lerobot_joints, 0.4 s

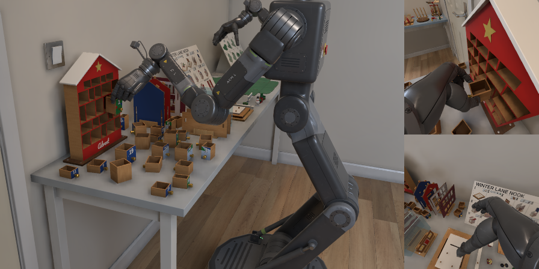R joints 3 61 34 99 90 -89 11, 382 -461 337, 0 50 -86, 100 0 0, 96, tips 15 -12 123, 21 106 124, 4 106 125, -13 107 122, -28 104 102. L joints 34 6 -26 92 -26 -101 107, 578 209 197, 54 -6 -84, -11 -99 0, 18, tips 15 -24 124, 15 -70 125, 7 -45 63, -11 -42 56, -22 -42 51. Torso joints 376. Base. Camera -179 1388 587, 32 -88 -35, -94 -35 3
{"right_j1.pos": 2.9, "right_j2.pos": 60.8, "right_j3.pos": 33.6, "right_j4.pos": 99.5, "right_j5.pos": 89.8, "right_j6.pos": -89.2, "right_j7.pos": 11.0, "right_grip.pos": 100, "right_thumb_x.pos": 14.9, "right_thumb_y.pos": -12.0, "right_thumb_z.pos": 123.1, "right_index_x.pos": 21.1, "right_index_y.pos": 105.7, "right_index_z.pos": 124.2, "right_middle_x.pos": 3.9, "right_middle_y.pos": 106.3, "right_middle_z.pos": 125.3, "right_ring_x.pos": -12.5, "right_ring_y.pos": 106.7, "right_ring_z.pos": 121.6, "right_little_x.pos": -28.2, "right_little_y.pos": 104.4, "right_little_z.pos": 102.2, "left_j1.pos": 34.4, "left_j2.pos": 6.3, "left_j3.pos": -25.8, "left_j4.pos": 92.2, "left_j5.pos": -25.8, "left_j6.pos": -101.4, "left_j7.pos": 107.3, "left_grip.pos": 19, "left_thumb_x.pos": 15.3, "left_thumb_y.pos": -24.4, "left_thumb_z.pos": 124.4, "left_index_x.pos": 15.5, "left_index_y.pos": -69.6, "left_index_z.pos": 125.4, "left_middle_x.pos": 6.5, "left_middle_y.pos": -45.0, "left_middle_z.pos": 62.8, "left_ring_x.pos": -10.5, "left_ring_y.pos": -42.3, "left_ring_z.pos": 55.9, "left_little_x.pos": -22.1, "left_little_y.pos": -41.9, "left_little_z.pos": 51.2, "t1.pos": 375.8, "forward.pos": 0.0, "left.pos": 0.0, "turn_left.pos": 0.0}

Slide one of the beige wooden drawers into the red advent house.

{"right_j1.pos": 3.0, "right_j2.pos": 60.8, "right_j3.pos": 33.5, "right_j4.pos": 99.4, "right_j5.pos": 89.8, "right_j6.pos": -89.1, "right_j7.pos": 10.9, "right_grip.pos": 100, "right_thumb_x.pos": 14.9, "right_thumb_y.pos": -12.0, "right_thumb_z.pos": 123.1, "right_index_x.pos": 21.1, "right_index_y.pos": 105.6, "right_index_z.pos": 124.2, "right_middle_x.pos": 3.9, "right_middle_y.pos": 106.3, "right_middle_z.pos": 125.3, "right_ring_x.pos": -12.6, "right_ring_y.pos": 106.7, "right_ring_z.pos": 121.6, "right_little_x.pos": -28.2, "right_little_y.pos": 104.3, "right_little_z.pos": 102.2, "left_j1.pos": 41.5, "left_j2.pos": 1.6, "left_j3.pos": -24.8, "left_j4.pos": 79.3, "left_j5.pos": -28.1, "left_j6.pos": -104.0, "left_j7.pos": 110.1, "left_grip.pos": 3, "left_thumb_x.pos": 17.3, "left_thumb_y.pos": -44.5, "left_thumb_z.pos": 119.2, "left_index_x.pos": 18.3, "left_index_y.pos": -49.3, "left_index_z.pos": 119.2, "left_middle_x.pos": 6.6, "left_middle_y.pos": -45.0, "left_middle_z.pos": 62.7, "left_ring_x.pos": -10.7, "left_ring_y.pos": -42.5, "left_ring_z.pos": 55.5, "left_little_x.pos": -21.5, "left_little_y.pos": -41.2, "left_little_z.pos": 51.5, "t1.pos": 375.8, "forward.pos": -0.2, "left.pos": 0.2, "turn_left.pos": 0.0}
